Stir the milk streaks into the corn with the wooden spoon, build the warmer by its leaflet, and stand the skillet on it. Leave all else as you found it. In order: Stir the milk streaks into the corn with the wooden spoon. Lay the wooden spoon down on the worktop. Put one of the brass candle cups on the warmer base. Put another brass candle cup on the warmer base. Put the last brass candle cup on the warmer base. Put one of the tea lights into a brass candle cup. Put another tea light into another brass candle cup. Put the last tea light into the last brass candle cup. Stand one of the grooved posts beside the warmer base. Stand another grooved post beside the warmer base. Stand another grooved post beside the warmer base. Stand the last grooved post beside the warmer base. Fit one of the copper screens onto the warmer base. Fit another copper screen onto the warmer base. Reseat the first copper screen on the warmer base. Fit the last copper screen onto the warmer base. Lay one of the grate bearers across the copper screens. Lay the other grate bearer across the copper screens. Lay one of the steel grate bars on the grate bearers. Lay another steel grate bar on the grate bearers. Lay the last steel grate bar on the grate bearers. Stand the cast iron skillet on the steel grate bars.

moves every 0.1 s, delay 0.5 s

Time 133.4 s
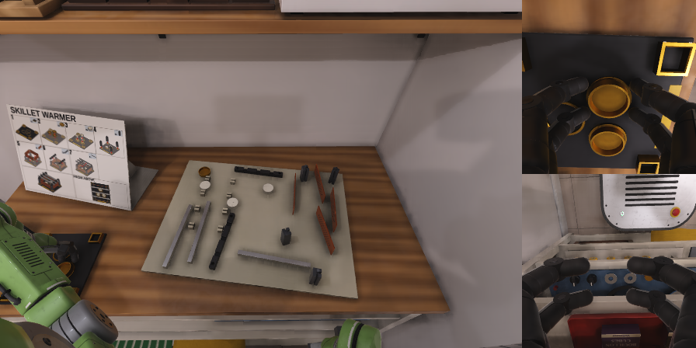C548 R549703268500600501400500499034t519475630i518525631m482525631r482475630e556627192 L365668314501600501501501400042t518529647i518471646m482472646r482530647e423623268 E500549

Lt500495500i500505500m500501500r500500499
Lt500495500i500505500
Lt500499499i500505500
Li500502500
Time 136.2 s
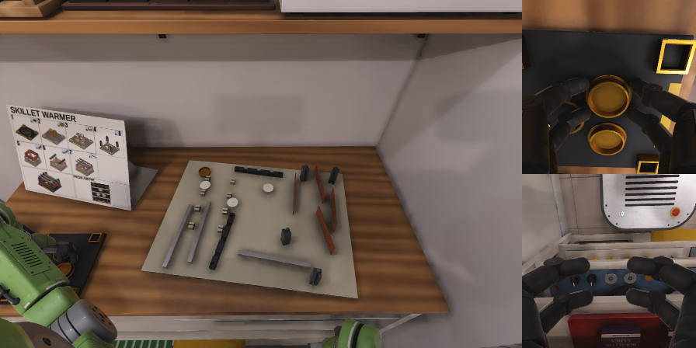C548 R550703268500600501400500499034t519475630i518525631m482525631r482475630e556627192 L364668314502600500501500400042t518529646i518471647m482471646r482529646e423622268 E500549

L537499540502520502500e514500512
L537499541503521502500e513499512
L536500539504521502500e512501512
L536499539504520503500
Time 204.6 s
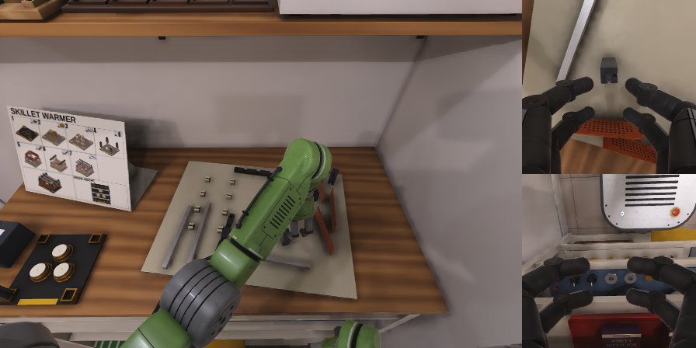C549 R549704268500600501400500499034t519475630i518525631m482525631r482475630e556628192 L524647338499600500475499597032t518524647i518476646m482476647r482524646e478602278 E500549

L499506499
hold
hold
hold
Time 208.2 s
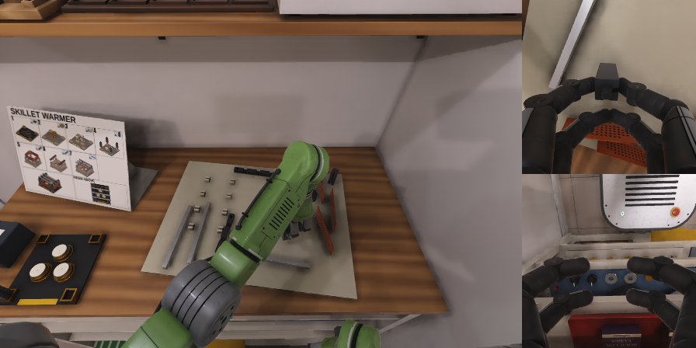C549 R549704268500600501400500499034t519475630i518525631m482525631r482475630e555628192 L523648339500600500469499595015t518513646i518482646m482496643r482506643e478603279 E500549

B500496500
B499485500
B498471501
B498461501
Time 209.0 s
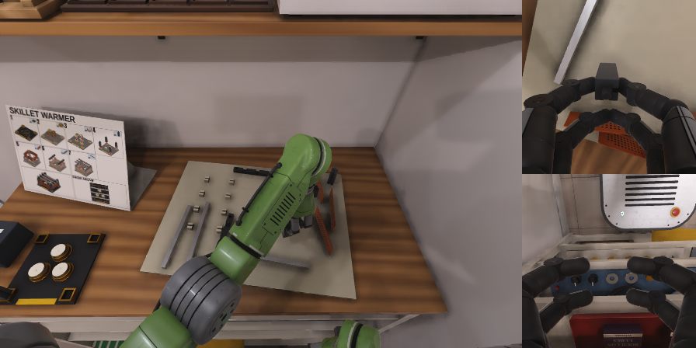C549 R551703268501600501400501500034t519475630i518525631m482525631r482475630e560628192 L525645339500600500470500595015t518513646i518482646m482496643r482506643e483602279 E500549

hold
hold
hold
hold
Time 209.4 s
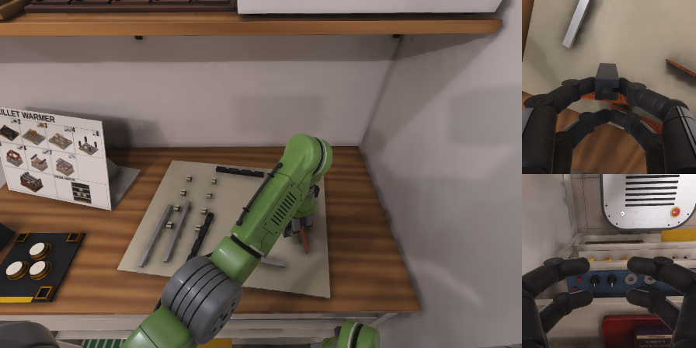C549 R547704268499600501400499499034t519475630i518525631m482525631r482475630e553628192 L522645339498600500470499595015t518513646i518482646m482496643r482506643e476602279 E500549

hold
hold
hold
hold
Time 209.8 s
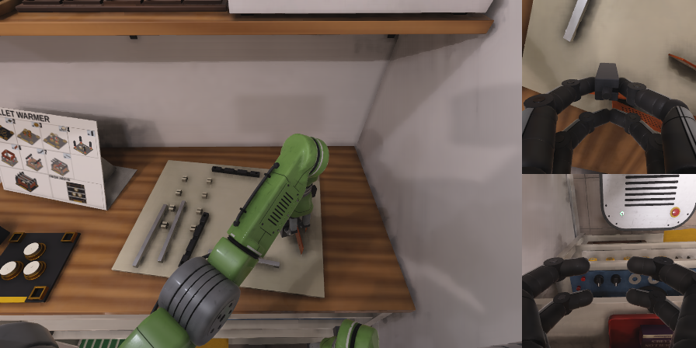C549 R550703268501600501400501499034t519475630i518525631m482525631r482475630e558628192 L523645339500600500469500595015t518513646i518482646m482496643r482506643e480602279 E500549

hold
E504499
E523498
L501499499 E554496
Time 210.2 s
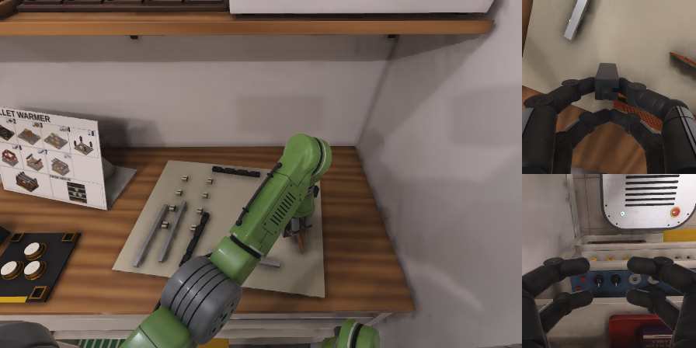C549 R549704268500600501400500499034t519475630i518525631m482525631r482475630e554628192 L523645339499600500470499595015t518513646i518482646m482496643r482506643e477602279 E500549

E587494
E610492
Lm500525483r500474483 E615491
Lm500524483r500475483 E601492
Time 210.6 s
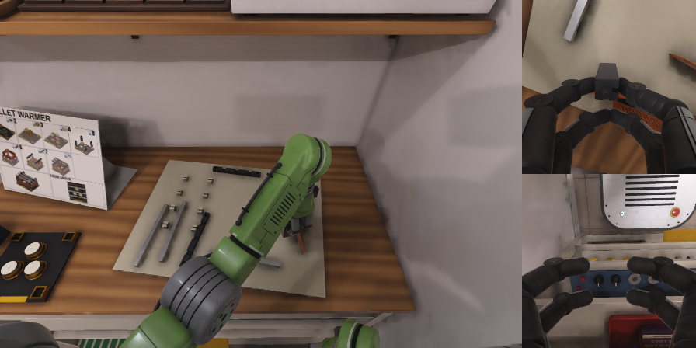C548 R550704268500600501400500500034t519475630i518525631m482525631r482475630e555628192 L525645339499600500470500596015t518513646i518482646m482496643r482506643e479602279 E501549

E571495
Lm500523483r500476483
hold
Lm500522484r500477484
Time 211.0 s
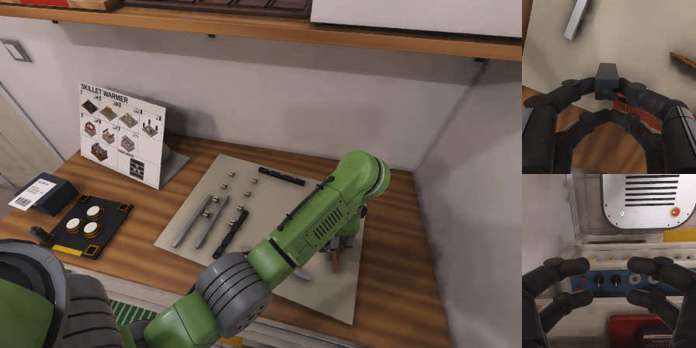C547 R559704248500600501407500536034t519475630i518525631m482525631r482475630e537628175 L561646323499600501506499600015t518513646i518482646m482496643r482506643e497602284 E521547

Lm500521484r500478484
Lm500520485r500479485
Lr500480485
Lm500519486r500481486
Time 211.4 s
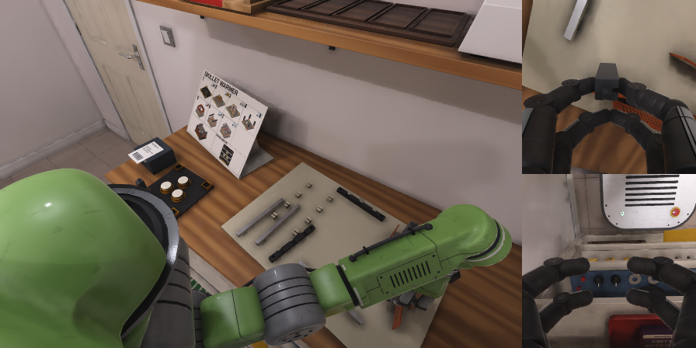C546 R561705230500600500422500562034t519475630i518525631m482525631r482475630e518629167 L585646301500600501536499593015t518513646i518482646m482496642r482506642e513602283 E539546

L497499505500499500500m500520486r500480486
L495499513500497500500m500521487r500478487
L490498526500495500500
L485498540500492500500m500522488r500477488
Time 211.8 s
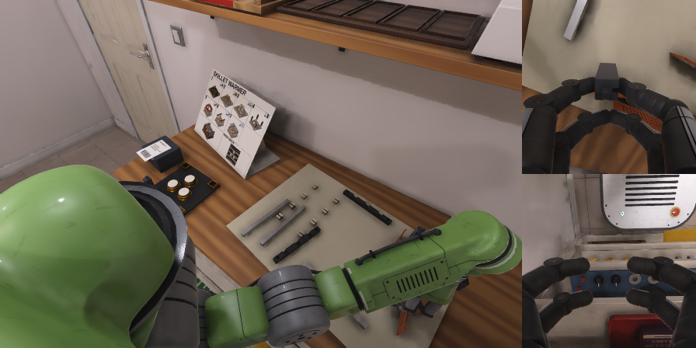C546 R561705229500600500422500563034t519475630i518525631m482525631r482475630e518629167 L586646300500600501537499593015t518513646i518482646m482496640r482506641e513602283 E539546

L480499548500490500500m500523487
L477499551500490500500r500476487
L474499549501490500500m500524486r500475486
L472499547501490501500m500523486r500476486
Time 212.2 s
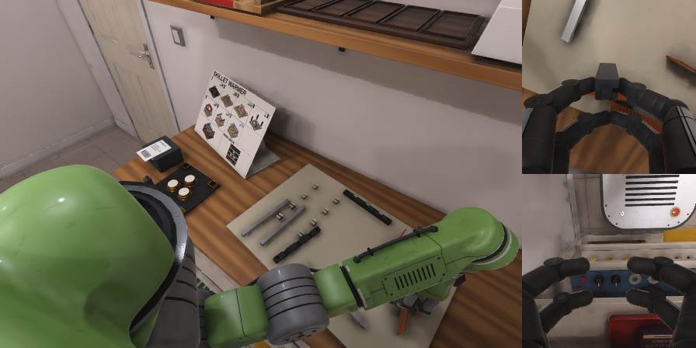C546 R561705230500600500422500563034t519475630i518525631m482525631r482475630e518629167 L585646304500600501534500594015t518513646i518482646m482496640r482506640e512603285 E539546

L469499546501490501500m500525485r500475485
L467498544501489500500m500524485r500476485
L465499542500489500500m500525485r500474485
L463499541500490501500
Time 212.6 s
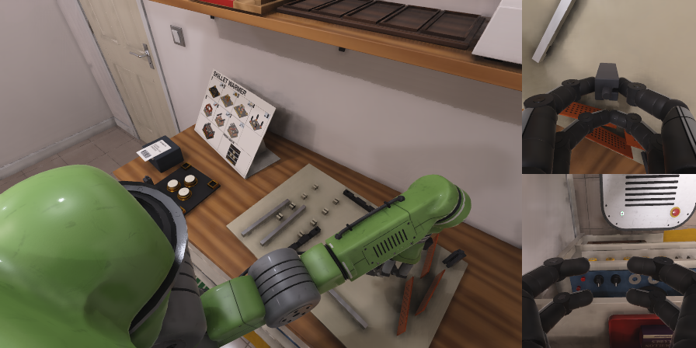C546 R561705229500600500422500563034t519475630i518525631m482525631r482475630e518629166 L576646325500600500520500598015t518513646i518482646m482496641r482506641e509603292 E539546

L461499539501490501500
L459498537501489500500
L457498534501489500500e484497511
Re501498500 L455499532500490501500e484495511
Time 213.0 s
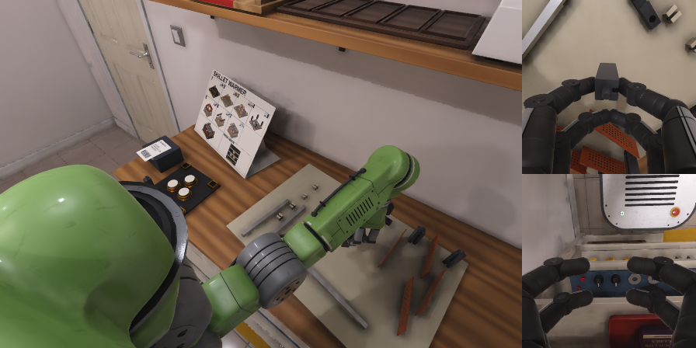C546 R561705229500600500422500563034t519475630i518525631m482525631r482475630e518629166 L563646345500600500504500600015t518513646i518482646m482496642r482506642e503603299 E539546

L454499529500490501500e484498511
L453499527501490501500e484500510
L451498525501489501500e483499509
L450498523500489501500e482499509
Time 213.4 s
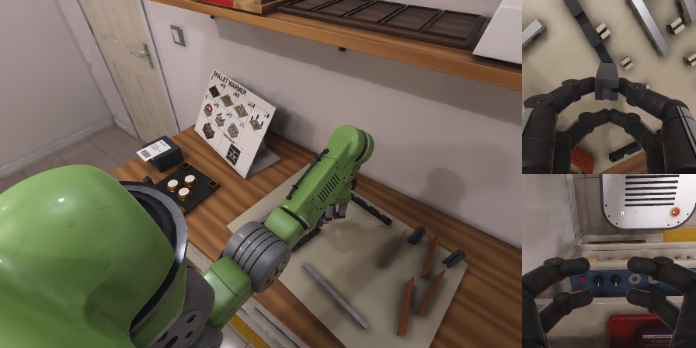C546 R561705229500600500422500563034t519475630i518525631m482525631r482475630e518628166 L546646362500600500489500599015t518513646i518482646m482496642r482506643e497603305 E539546

L449499520500490501500e482499508
L448499517501490501500e482498505
Re500500500 L447498514501489501500e481498504
L446498511500489500500e481499505
